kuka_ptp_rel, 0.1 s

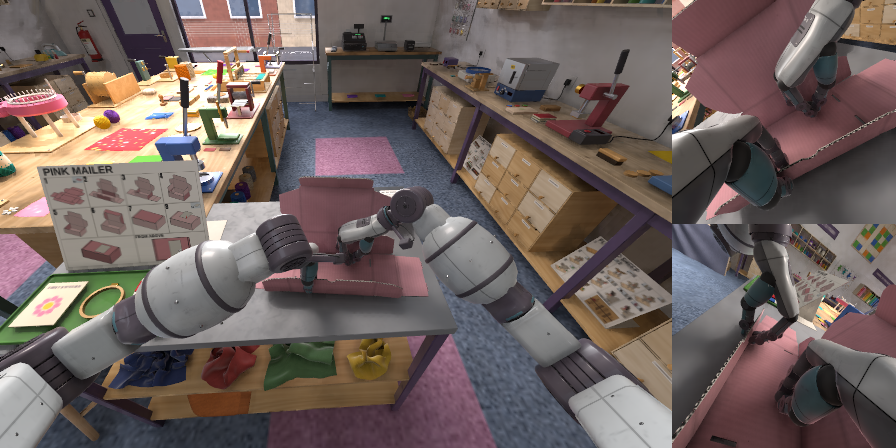R joints 59 30 -37 101 71 -76 -35, 677 -45 30, 1 8 -100, 23 97 8, 0, tips 20 56 151, 30 65 155, 7 61 153. L joints 63 37 -56 125 32 -98 64, 583 71 38, -17 0 -98, -98 -1 17, 0, tips 22 -48 151, 30 -67 153, 5 -69 153. Torso joints 483. Base. Head 0 42. Camera 198 0 603, 74 0 -67, 0 -100 0

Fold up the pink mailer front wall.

R: GRIP(0.6)
L: PTP_REL {A1 -0.16, A2 -0.23, A3 0.14, A4 0.02, A5 -0.46, A6 -0.75, A7 1.11}
